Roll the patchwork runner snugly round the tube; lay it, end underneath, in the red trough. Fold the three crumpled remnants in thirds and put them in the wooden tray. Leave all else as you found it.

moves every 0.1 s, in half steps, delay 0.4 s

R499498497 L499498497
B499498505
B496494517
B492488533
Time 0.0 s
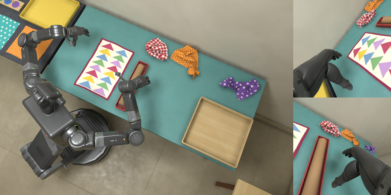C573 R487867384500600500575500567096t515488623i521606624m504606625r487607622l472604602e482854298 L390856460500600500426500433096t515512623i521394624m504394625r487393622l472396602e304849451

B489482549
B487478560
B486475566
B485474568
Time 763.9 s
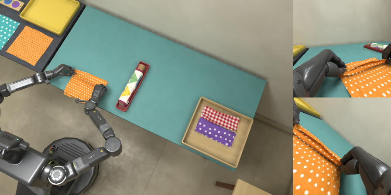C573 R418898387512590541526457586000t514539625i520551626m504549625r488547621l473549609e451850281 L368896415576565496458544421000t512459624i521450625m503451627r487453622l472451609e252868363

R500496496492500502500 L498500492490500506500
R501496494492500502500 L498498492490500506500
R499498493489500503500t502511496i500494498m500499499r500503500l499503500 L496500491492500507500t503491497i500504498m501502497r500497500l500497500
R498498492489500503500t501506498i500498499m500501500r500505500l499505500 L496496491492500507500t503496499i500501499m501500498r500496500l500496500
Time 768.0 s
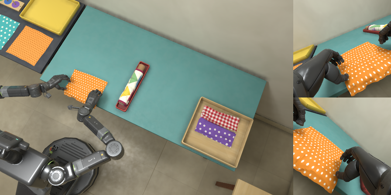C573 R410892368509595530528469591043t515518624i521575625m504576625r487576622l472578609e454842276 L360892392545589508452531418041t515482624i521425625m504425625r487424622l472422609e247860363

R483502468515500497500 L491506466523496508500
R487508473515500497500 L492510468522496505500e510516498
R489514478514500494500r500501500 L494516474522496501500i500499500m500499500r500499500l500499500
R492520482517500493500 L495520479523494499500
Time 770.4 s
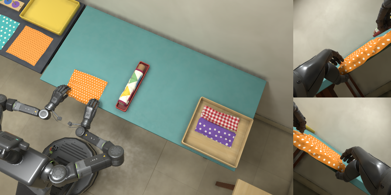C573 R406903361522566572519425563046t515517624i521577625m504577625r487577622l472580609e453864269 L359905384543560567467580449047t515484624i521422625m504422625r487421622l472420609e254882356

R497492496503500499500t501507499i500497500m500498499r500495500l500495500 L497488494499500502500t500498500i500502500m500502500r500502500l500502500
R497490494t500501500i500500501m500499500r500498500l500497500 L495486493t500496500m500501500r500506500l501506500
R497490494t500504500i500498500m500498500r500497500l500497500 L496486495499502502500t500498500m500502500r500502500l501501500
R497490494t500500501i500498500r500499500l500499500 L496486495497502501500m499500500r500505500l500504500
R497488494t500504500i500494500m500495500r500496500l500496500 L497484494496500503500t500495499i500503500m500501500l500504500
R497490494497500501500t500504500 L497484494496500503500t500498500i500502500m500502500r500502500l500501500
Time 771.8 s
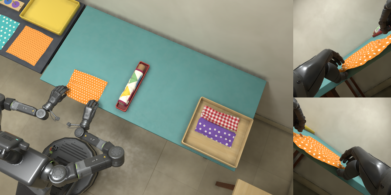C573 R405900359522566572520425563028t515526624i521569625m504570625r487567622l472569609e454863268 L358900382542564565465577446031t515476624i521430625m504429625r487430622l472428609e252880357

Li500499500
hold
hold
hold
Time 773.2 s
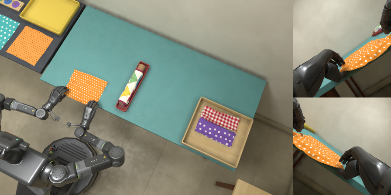C573 R405900359522568570520427565020t515529624i521564625m504564625r487563622l473565609e454862268 L358901382541566563464575445022t515472624i521435625m504434625r487436622l472434610e252880357

R499500497497500501500t499503500r500497500l500497500 L498498499495500504500t499497500m500504500r500502500
Rt499503500i500496500m500495500r500495500l500495500 L497500496494500503500t499497500i500505500m500505500r500504500l500504500
R497498496495500502500t500503500i500495500m500495500r500495500l500494500 L497500496495500502500t500497500i500505500m500505500r500506500l500506500
R497498496495500502500t500503500i500495500m500495500r500495500l500494500 L497498496496500503500t500496500i500506500m500505500r500506500l500506500
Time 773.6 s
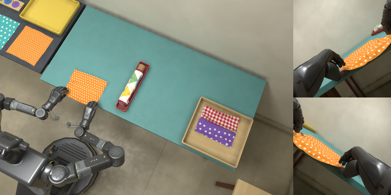C573 R405900358521569569520428566011t516533624i521559625m504559625r487560622l473562609e454861269 L358901381540568561463573443013t516468624i521441625m504439625r487441622l472439610e252879358

Rt500504500i500494499m500495500r500494500l500494500 Li500506499m500505500r500506499l500506500
R499500497i500494499m500495500r500494500l500495500 Lt500496500i500506499m500505500r500505499l500505499
Rt500505500m500495500 Lt500496500m500505500
Rt500504500i500496499m500498499 Lt500495500i500504499m500505500
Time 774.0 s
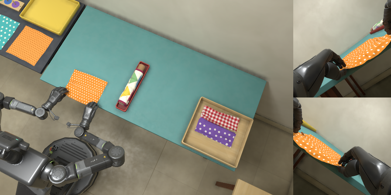C573 R405901358521571567521429568003t515536624i521554626m504554625r487554622l472556609e455861268 L357901381538571559461570440004t515465624i521446626m504445625r487446622l472444610e253877359

Rt501508498i499495498m500497498 Lt500496499i500503499m500502499
Rt501513496i499492498m500495498 Lt501492498i499506498m500503498
Rt502516495i499491497m501494498 Lt501487496i499508497m501504498
Lt502484495i499509497m501505498
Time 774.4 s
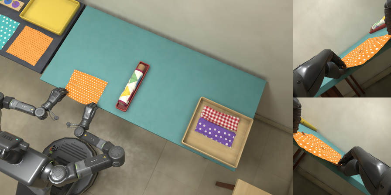C573 R405901358520572566521431569000t515536625i522551626m504550626r487548622l472549610e455861268 L357901381538572558461569440000t515463625i521449626m504450626r487452621l472451609e253877359

hold
hold
Rt501515495
hold
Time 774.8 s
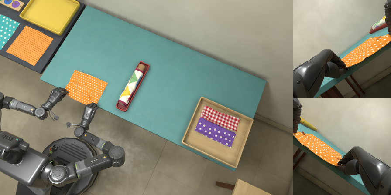C573 R405901358520572566521431569000t515538625i522550626m504548626r487547622l472549610e455861268 L357901381538572558461570440000t514463625i521450626m504451626r487453621l472451609e253877359

hold
R499496497496500503500 L497496496495500502500
R498492495494500503500 L497492494492500502500
R496488491488498505500 L495488493488502505500
R495486488485498508500 L494486490486502506500
R497486489484498509500 L492486489483502507500
R495486488484498509500 L493486487482502508500
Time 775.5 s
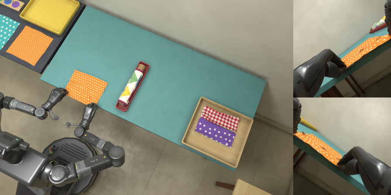C573 R405901357520573566521431569000t515538625i523550626m505549626r487547622l472549609e455860268 L357901381538573557460569439000t514462625i521451625m504451626r487453621l472451609e253877359

R495486488483498507500 L493486487482504508500
R493484487483496507500e506468497 L493484487482504508500
R494486486483498507500e505466498 L491484486485502508500
R494484486482498508500 L491484484484500509500
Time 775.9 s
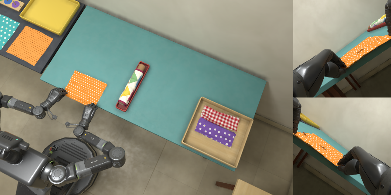C573 R404899355516579559524439576000t515538625i523550626m505549626r487547622l472549609e456857267 L356899379535579550458561433000t514462625i521451625m504451626r487453621l472451609e252874360

R493484483483500507500 L492486482484500509500
R492484482481500506500 L492484482483500511500
R490484481481500506500 L492484482484500512500
R489484483481500506500 L492484482485500510500
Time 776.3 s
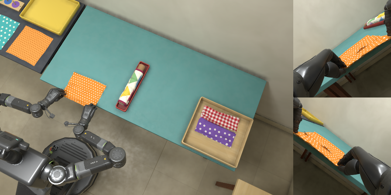C573 R403897353510586550525450583000t515538625i523550626m505549626r487547622l472549609e457851266 L355897376532586539453550427000t514462625i521451625m504451626r487453621l472451609e251870361

R492484482481500506500 L492484482485500510500e510476512
R492484482482500504500 L492484482484500509500
R492486485482500504500 L492484485483500511500
R492486485483500507500 L492486485483500511500
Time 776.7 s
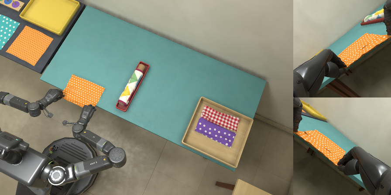C573 R401895349506592538527462588000t515538625i523550626m505549626r487547622l472549609e458846266 L353895372525592529450538422000t514462625i521451625m504451626r487453621l472451609e253866363

R493488487484500505500 L494488486485500510500
R495488488486500504500 L494488486489500508500
R494492490489500503500 L494490490492500507500
R497492494492500502500 L497492494493502505500
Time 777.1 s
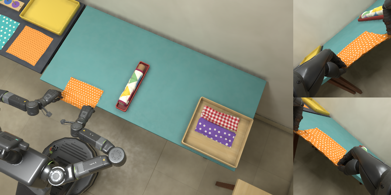C573 R400892345503596526528474592000t515538625i523550626m505549626r487547622l472549609e458842267 L351892369519596519448526419000t514462625i521451625m504451626r487453621l472451609e254862365

L497496496
R499496497
hold
R499498497500500500500
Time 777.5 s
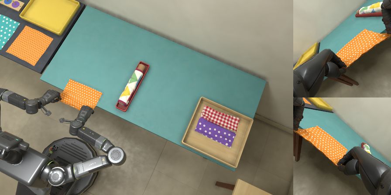C573 R398891343500599517529484594000t515538625i523550626m505549626r487547622l472549609e458839268 L350890366513599510447516417000t514462625i521451625m504451626r487453621l472451609e256860367

hold
hold
hold
hold
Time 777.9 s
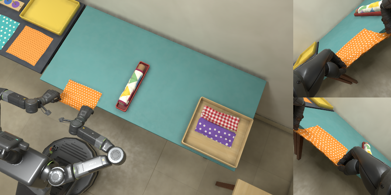C573 R398890343499599515529486595000t515538625i523550626m505549626r487547622l472549609e457838268 L350890366512599508446513417000t514462625i521451625m504451626r487453621l472451609e256859367

L498498499
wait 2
R499498497 L497498496
R498496495499500502500e497490501 L496496495500498500500
R498494495497500501500 L497494496497498501500
R498490499495500502500 L500492500496500503500
R504490509492500502500 L504490509493500505500
R509488521489500503500 L508486518490500506500
R511486526488500505500 L511486526490500506500
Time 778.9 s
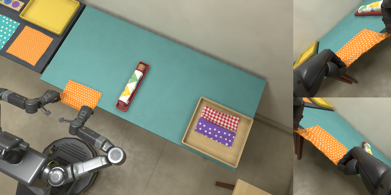C573 R398890342499599514529487595000t515538625i523550626m505549626r487547622l472549609e457838268 L349890365512599508446513417000t514462625i521451625m504451626r487453621l472451609e256859367

R513486527487500507500 L513486527487500507500
R513488527486500506500 L512490529487500507500
R513492527486500506500 L512490529487500507500e515482506
R512494529486500506500 L512494529486500509500
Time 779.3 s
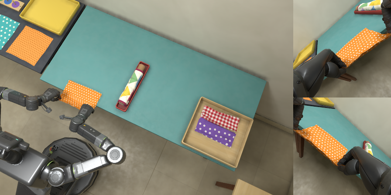C573 R399888345497600508529493595000t515538625i523550626m505549626r487547622l472549609e457835269 L351888368509600503446507416000t514462625i521451625m504451626r487453621l472451609e258858368

R513496530486500506500 L513494527485500508500
R514498528484500505500 L513498527485500508500
R514502528483500507500 L513500530485500508500
R513504527483500507500 L513504530486500509500
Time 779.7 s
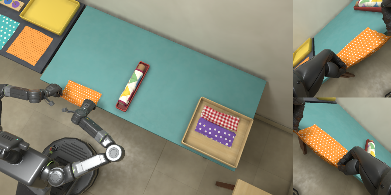C573 R401887350492600498529504596000t515538625i523550626m505549626r487547622l472549609e456833272 L353887373503600493446496416000t514462625i521451625m504451626r487453621l472451609e261855369

R511506526486500506500 L512506529487500507500
R511508526488500505500e486496526 L509508525488500505500
R510510524491500504500e488498523 L508510523491500504500
R511510522494500503500 L509510521494500503500
